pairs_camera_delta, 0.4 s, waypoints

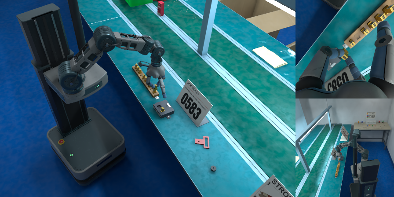R 47 -81 1561, 0 69 72, 89 -32 31, 9, tips 0 -15 157, 109 0 149, 0 13 157, -110 0 149. Base. Camera 1935, 0 -69 -72

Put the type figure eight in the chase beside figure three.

position x=+27 y=+76 z=-59 rotation rx=-0.1 ry=+0.0 rz=+0.1 grip=-9 thumb thumb_x=+0 thumb_y=+9 thumb_z=-4 index index_x=-9 index_y=+0 index_z=+5 middle middle_x=+0 middle_y=-16 middle_z=-9 ring ring_x=+11 ring_y=+0 ring_z=+6 | base forward=+0 left=+0 turn_left=+0.0
